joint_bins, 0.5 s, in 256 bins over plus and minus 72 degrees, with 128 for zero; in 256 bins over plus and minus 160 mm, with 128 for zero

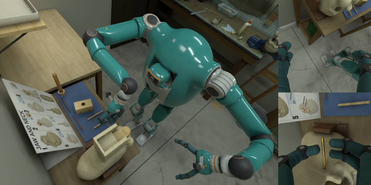R joints 92 32 -76 107 -122 87 95, 475 22 940, 46 3 -89, -89 0 -46, 15, tips 0 -17 130, 12 16 131, -12 15 131. L joints -12 68 32 123 -76 81 -99, 317 361 966, 26 -53 -80, -54 -77 33, 126, tips 0 75 145, 12 -74 147, -12 -74 147. Torso joints 474. Base. Camera 639 260 1620, -49 -34 -80, -75 63 20

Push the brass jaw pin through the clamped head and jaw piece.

128 128 128 128 128 128 128 6 128 134 128 128 122 128 128 123 128 128 128 128 128 128 128 128 255 128 128 128 128 128 128 128 128 128 128 128 128 128
